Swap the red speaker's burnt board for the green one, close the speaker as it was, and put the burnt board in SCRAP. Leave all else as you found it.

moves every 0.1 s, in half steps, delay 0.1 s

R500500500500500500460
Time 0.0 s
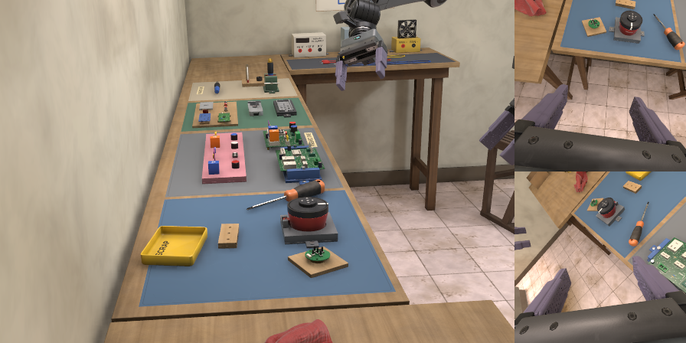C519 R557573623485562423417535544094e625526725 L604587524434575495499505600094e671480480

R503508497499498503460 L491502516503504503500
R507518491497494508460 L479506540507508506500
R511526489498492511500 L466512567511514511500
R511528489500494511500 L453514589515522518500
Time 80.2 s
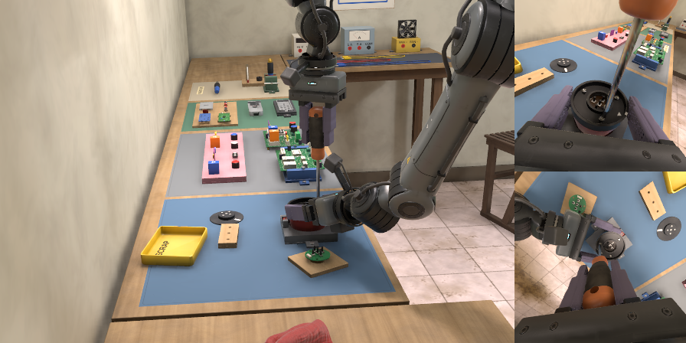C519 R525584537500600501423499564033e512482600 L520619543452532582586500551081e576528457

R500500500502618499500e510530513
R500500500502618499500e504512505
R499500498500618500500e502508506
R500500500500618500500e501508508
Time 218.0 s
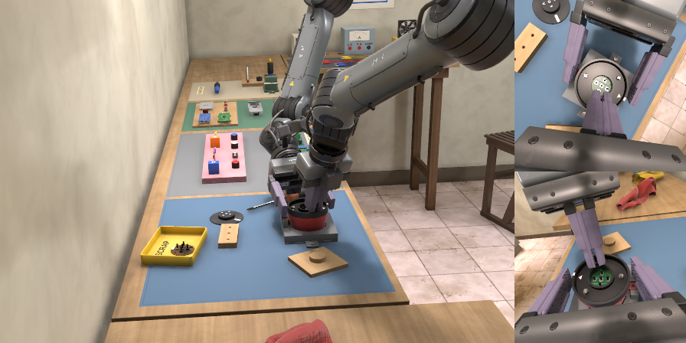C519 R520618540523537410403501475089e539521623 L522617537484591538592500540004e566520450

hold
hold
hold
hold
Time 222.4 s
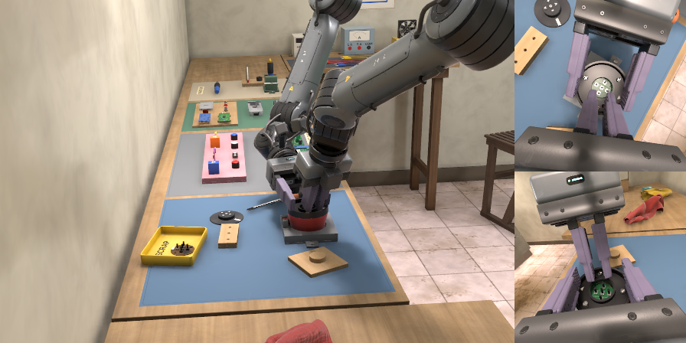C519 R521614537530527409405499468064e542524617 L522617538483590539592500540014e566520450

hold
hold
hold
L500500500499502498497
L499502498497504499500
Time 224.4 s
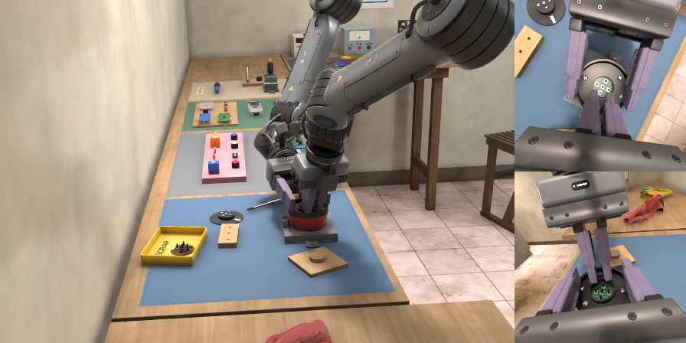C519 R521614537530527409405499468064e542524617 L521618538486592538594500535011e564520451

hold
hold
hold
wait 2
L502502499499500498497
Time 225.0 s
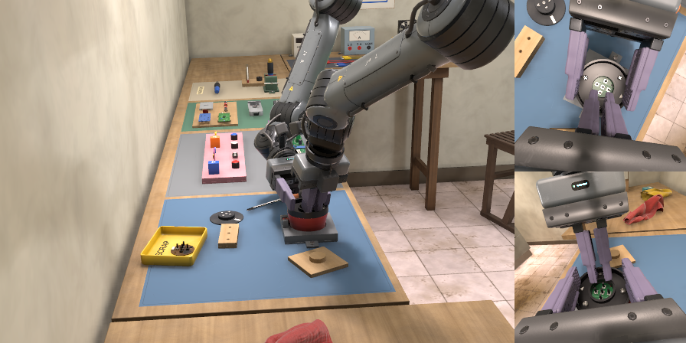C519 R521614537530527409405499468064e542524617 L521618538486592538594500535011e564520451

hold
hold
hold
hold
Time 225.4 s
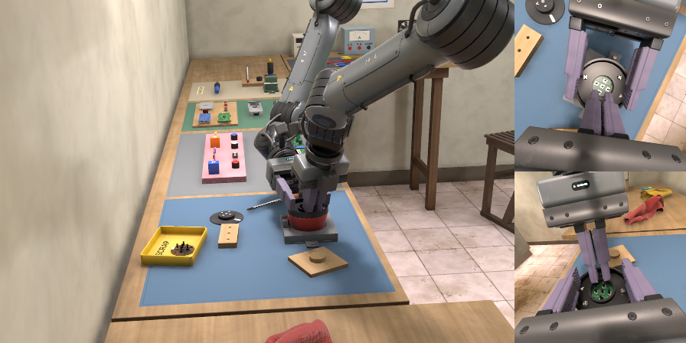C519 R521614537530527409405499468064e542524617 L521618538487592538594499535007e564520452

hold
hold
L503502501500500500496
L503502501500500500497
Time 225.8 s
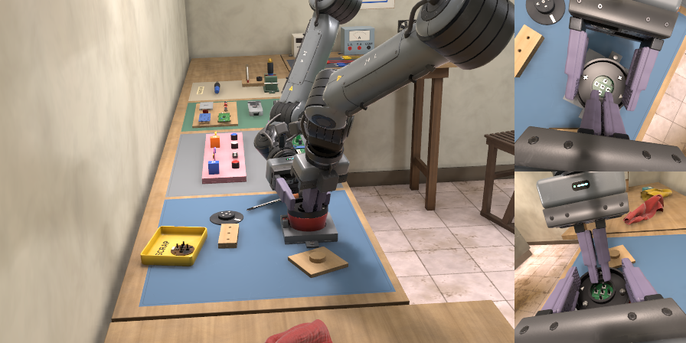C519 R521614537530527409405499468064e542524617 L521618538487592538594499535007e564520452

hold
L500500500
L502498499
L503498497
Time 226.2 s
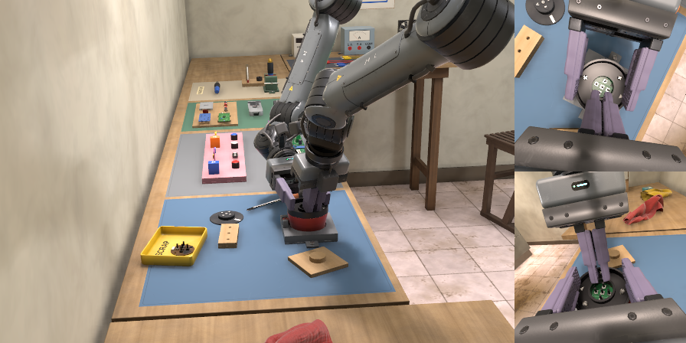C519 R521614538530527409405499468064e542524617 L521618538487592538594499535000e564520452

L503496497498500501500
hold
hold
hold
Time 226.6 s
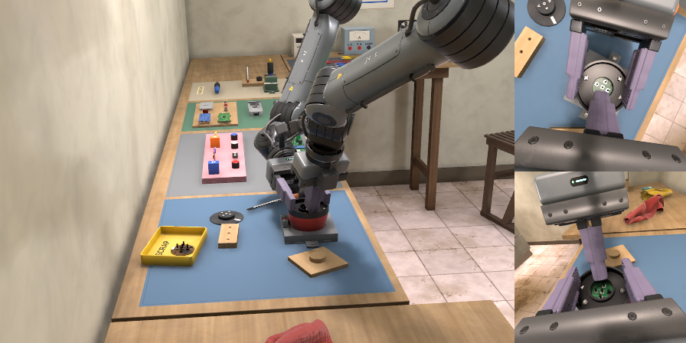C519 R521614537530527409405500468064e542524617 L521617537486592537594500535000e564520451

L501500502
R500500500500500500500 L500500500
hold
hold
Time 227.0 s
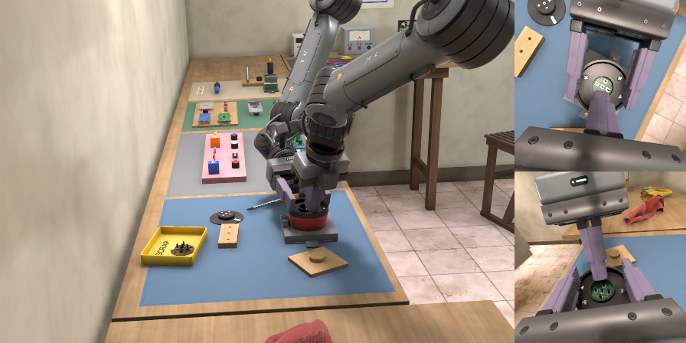C519 R521614538530527408405499468064e542524617 L522617538486592537594500535000e564520451

hold
hold
hold
hold
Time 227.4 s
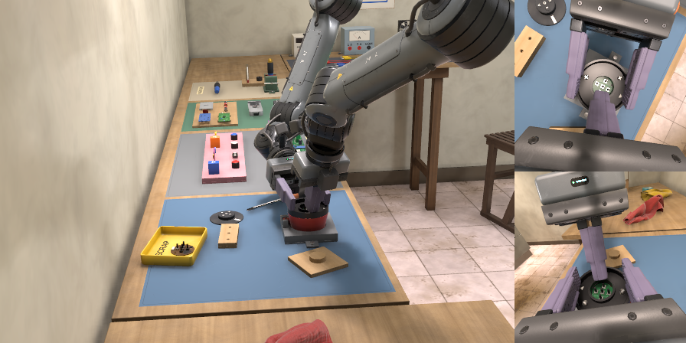C519 R521614537530527409405499468064e542524617 L521617537486592537594500535000e564520451

hold
hold
hold
hold
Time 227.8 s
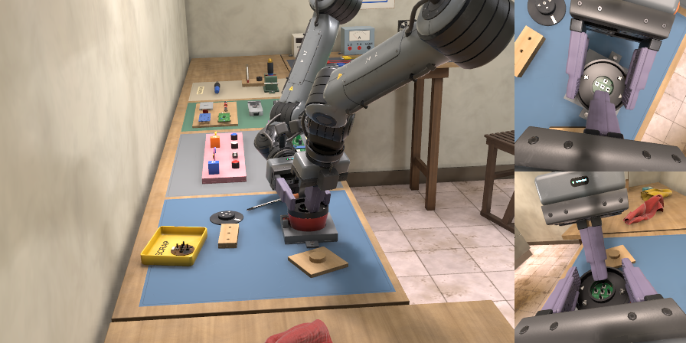C519 R521614537530527409405499468064e542524617 L521617537486592537594500535000e564520451

hold
hold
hold
hold
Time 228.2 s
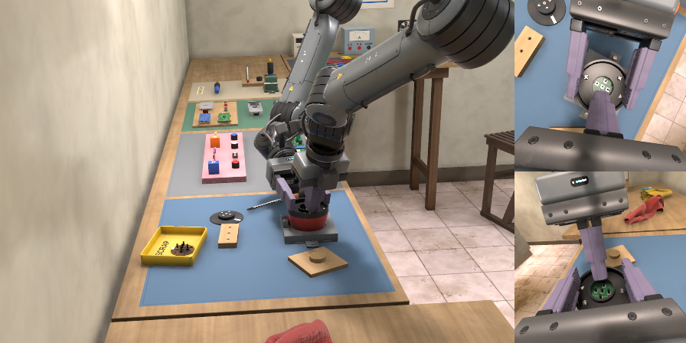C519 R521614537530527409405499468064e542524617 L521617537486592537594500535000e564520451

hold
hold
hold
hold
